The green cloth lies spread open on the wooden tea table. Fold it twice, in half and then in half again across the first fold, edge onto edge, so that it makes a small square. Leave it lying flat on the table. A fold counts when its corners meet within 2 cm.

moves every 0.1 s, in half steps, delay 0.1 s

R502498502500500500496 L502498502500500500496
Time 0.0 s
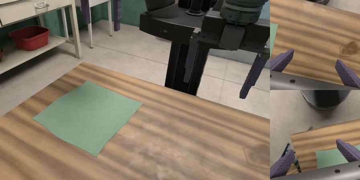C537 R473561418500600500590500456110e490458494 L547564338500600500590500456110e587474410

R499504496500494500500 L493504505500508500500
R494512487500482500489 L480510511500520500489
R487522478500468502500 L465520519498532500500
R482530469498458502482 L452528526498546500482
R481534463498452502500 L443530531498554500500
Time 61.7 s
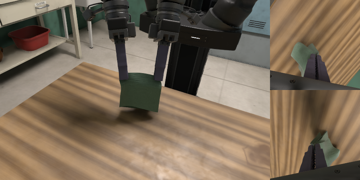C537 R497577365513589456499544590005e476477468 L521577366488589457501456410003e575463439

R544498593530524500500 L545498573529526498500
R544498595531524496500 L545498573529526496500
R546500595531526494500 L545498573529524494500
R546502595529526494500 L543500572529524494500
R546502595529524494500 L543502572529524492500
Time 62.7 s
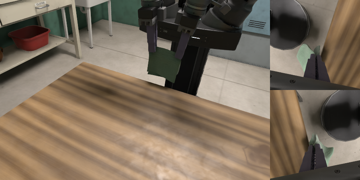C537 R520578412513599498542496591005e489462479 L541578402491599509458504409003e605457429

R490522483511502495500 L491522479509504495500
R476526452511500493500 L476524450511500495500
R468522437513500494500 L469522433513500494500e442540450
R465518429513500494500 L466520427513500494500
R464518426513500496500 L464518424511500493500
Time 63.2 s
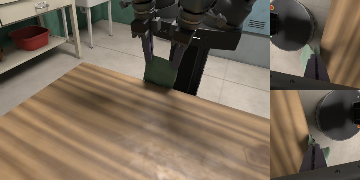C537 R515583402518598509543484589005e486469468 L537583392496598520456516412003e595464419

R465522429513500496500 L466522427511500493500
R467530433511500495500 L469530431511500493500
R470544441511500495500 L470542437511500495500
R473552448509500495500 L473552444508500497500
R480552457506500497500 L480554455506498497500
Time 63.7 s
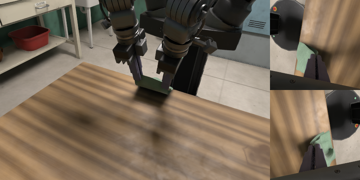C537 R506592384523595520542472586005e484489449 L527592374502595531457529414003e581483405

R484546468506500497500 L484548466505498497500
R489538480 L491538477502500498500
R493530489 L496530487
R497516495 L499516496500500500500
hold
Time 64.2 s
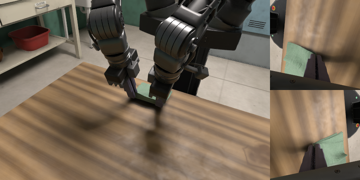C537 R503602377525594524541467585005e486505439 L524602367503594535458533415003e574500399

L502508498
hold
hold
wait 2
R502496502500500500525 L502502500498500500527
R502492502 L502498500
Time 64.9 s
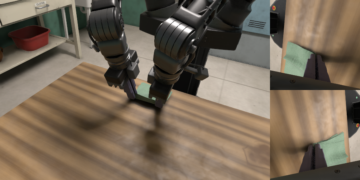C537 R503603377525594524541467585005e486506439 L524602367503594535459533415003e574501398

R500490500 L502498498
L500496498
R500488498495500503500 L499488496495500503500
R499480494491500505500 L495482493491500505500
R495478489485500508500 L493478489485500508500
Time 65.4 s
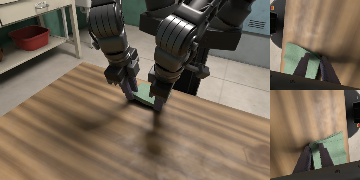C537 R502600376524595522542470586026e486504440 L524601365502595533458531414030e574499399

R492482483481500509500 L492482485478500511500
R491490481476500511500 L490490483476500511500
R491502481476500511500 L491502481476500511500
R492514485476500511500 L492514483476500511500
R494522487478500511500 L494520485478500511500
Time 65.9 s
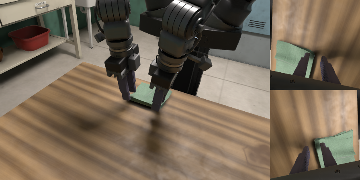C537 R500599371515599503543491590030e485494445 L521599361493599513456509411030e578489402

R495522491483500510500 L495522491483500508500
R497518494487500506500 L499520494487500506500
R499514496 L499516496
R500512500498500502500 L500510498496500501500
hold
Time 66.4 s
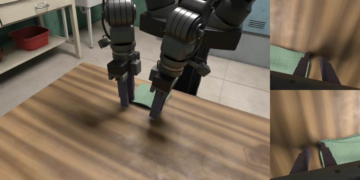C537 R499604369509599491543504590030e485491447 L520604358487599501456496410030e579486404

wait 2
R500502502
R500500502
R499486504
R495472505498504500511 L500498502
R486472514494526499500 L500486502
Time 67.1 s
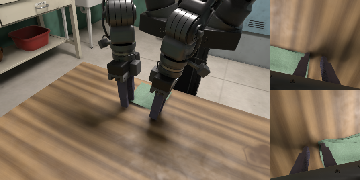C537 R498603369509599491543504590030e485490447 L520605358487599501456495410030e579486404

R474478525490552497526 L500474502500500500509
R473482539489568494500 L496472497
R473486549487576494539 L489478492498500498519
R481490554487582494500 L483486494
R486494559487584494537 L478488499499500496530
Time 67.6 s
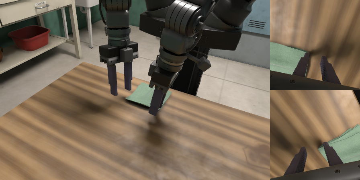C537 R492598377505598478581509558049e487477457 L519600357488599500456495410035e579484405

R492498561487584494500 L471490504499500496500
R498504562487584494531 L464494509497500495533
R502508557489578494500 L458496512497500494500e457520518
R505510553488572496519 L453500518497498494533
R507512541490554497500 L454504524497498494500
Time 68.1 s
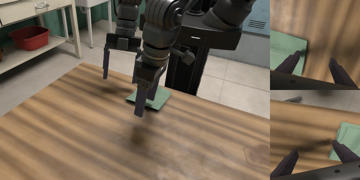C537 R490598393489594468599506484094e506464462 L510598358493600499456496410080e571488408

R510512528494536499500 L458506527497500494500
R508514517498518500500 L466506526
R507510507 L477506523
R505506505 L488504515
hold
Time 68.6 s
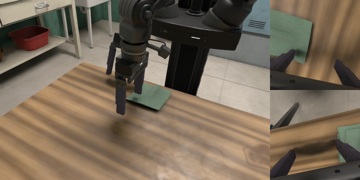C537 R492602399481593468589503455104e522464459 L500600365497600497456496410104e562493412

hold
hold
R502500500502502502500 L500506502
R504502499501502504500 L500514502
R502506500 L502516502
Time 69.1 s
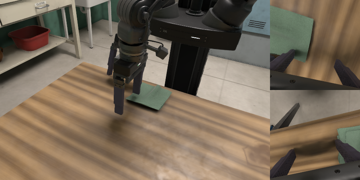C537 R493602399480593469589504455104e523465458 L499601365497600497456496410104e562493413

R502506500 L502514500
R502504502 L500510500
R502502500 L500506502
L500504502
hold
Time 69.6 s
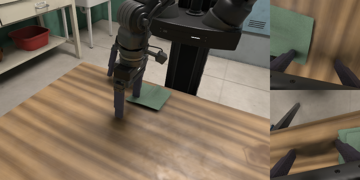C537 R493604399479593469589505455104e526466457 L499604365497600497456496410104e561495412

hold
L500502500
R502502502 L499502496
L497502494
R500502502 L495502491
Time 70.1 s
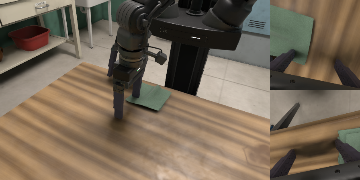C537 R493604399479593468589504455104e525466457 L499604365497600498456497410104e561496411

hold
hold
hold
L499502494
L495502489
L495502489
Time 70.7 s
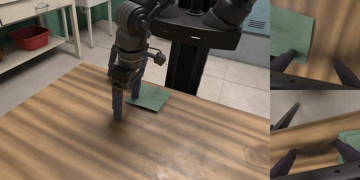C537 R493604399480593468589504455104e525466457 L498604364497600498456497410104e560498411

L497502492
hold
hold
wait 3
L500496498
L500490498
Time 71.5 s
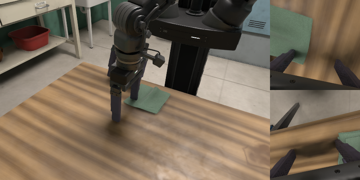C537 R493604399480593468589504455104e525466457 L497604362497600498456497410104e560500410

L500480498
R500500502 L506470499
R500490502 L529472494501500504500
R502480502502500500500 L556480489503500508500
R506478499506500497500 L573488496505500509500
